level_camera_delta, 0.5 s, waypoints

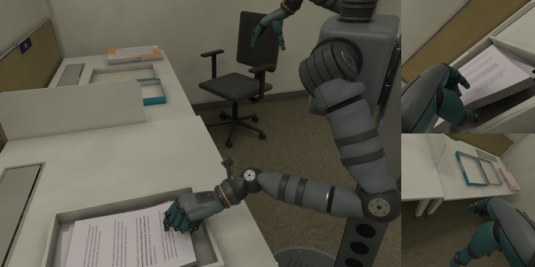R 241 291 1134, 0 100 0, -85 0 53, 96, tips 15 -12 123, 21 106 124, 4 106 125, -13 107 122, -28 104 102. L -76 578 524, -45 89 -10, 86 46 21, 30, tips 15 -14 124, 15 -75 125, 6 -43 74, -10 -41 65, -21 -39 59. Camera 1369, -2 51 86, 100 3 0

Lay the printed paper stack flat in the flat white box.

R500500500500500500500t500500500 L511463503503499486498t500498500i500497500m500500501r500501501l500501500
